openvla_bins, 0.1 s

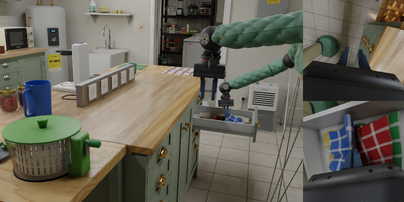R 548 111 2182, 2 99 -12, -97 5 25, 5. L 208 -18 1104, -2 96 28, -94 -11 32, 28. Base. Camera 1400, 2 -96 -28

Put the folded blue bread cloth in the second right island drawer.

126 124 128 128 128 129 15 128 128 128 128 128 128 66 128 128 128
